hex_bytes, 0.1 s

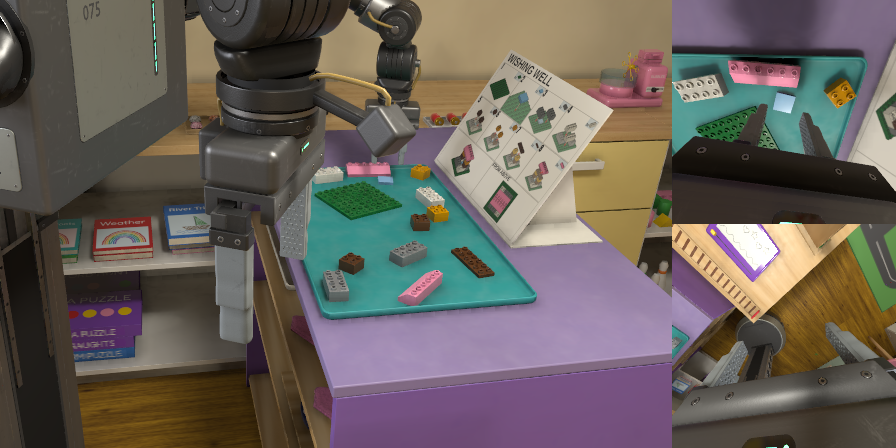R -34 287 479, 0 100 0, -26 0 -96, 110. L 142 596 1518, -1 100 0, 100 1 1, 46. Base. Camera 1437, 2 45 89, 100 -5 0

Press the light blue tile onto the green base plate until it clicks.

8008008008008008000008057F9810800800800958800800800
